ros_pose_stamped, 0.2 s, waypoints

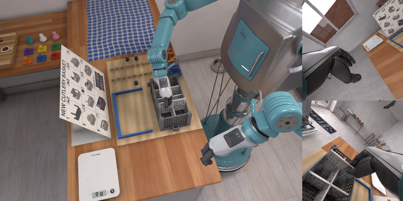R 482 23 140, 0 10 -99, 18 98 10, 0, tips 16 40 124, 22 53 125, 5 54 125. L 480 390 393, 0 0 -100, -100 1 0, 40, tips 15 -19 124, 21 -74 125, 4 -74 125. Base. Camera 706 564 1027, -15 -54 -83, -94 34 -5
right_pose: {position: {x: 0.4824, y: 0.0230, z: 0.1403}, orientation: {x: -0.092, y: -0.995, z: -0.050, w: 0.004}}
right_gripper: {position: 0.0000}
right_thumb: {thumb_x: 0.0158, thumb_y: 0.0399, thumb_z: 0.1239}
right_index: {index_x: 0.0217, index_y: 0.0529, index_z: 0.1255}
right_middle: {middle_x: 0.0049, middle_y: 0.0542, middle_z: 0.1246}
left_pose: {position: {x: 0.4796, y: 0.3903, z: 0.3930}, orientation: {x: 0.704, y: -0.710, z: 0.001, w: 0.001}}
left_gripper: {position: 0.0400}
left_thumb: {thumb_x: 0.0148, thumb_y: -0.0191, thumb_z: 0.1242}
left_index: {index_x: 0.0210, index_y: -0.0739, index_z: 0.1252}
left_middle: {middle_x: 0.0042, middle_y: -0.0743, middle_z: 0.1254}
base: {forward: 0.0000, left: 0.0000, turn_left: 0.000}

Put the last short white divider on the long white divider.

right_pose: {position: {x: 0.4820, y: 0.0230, z: 0.1336}, orientation: {x: -0.091, y: -0.995, z: -0.050, w: 0.005}}
right_thumb: {thumb_x: 0.0193, thumb_y: 0.0598, thumb_z: 0.1159}
right_index: {index_x: 0.0203, index_y: 0.0389, index_z: 0.1192}
right_middle: {middle_x: 0.0049, middle_y: 0.0484, middle_z: 0.1217}
left_pose: {position: {x: 0.4796, y: 0.3904, z: 0.3930}, orientation: {x: 0.704, y: -0.710, z: 0.001, w: 0.001}}
left_gripper: {position: 0.0399}
left_thumb: {thumb_x: 0.0146, thumb_y: -0.0188, thumb_z: 0.1240}
left_index: {index_x: 0.0210, index_y: -0.0741, index_z: 0.1252}
left_middle: {middle_x: 0.0043, middle_y: -0.0745, middle_z: 0.1249}
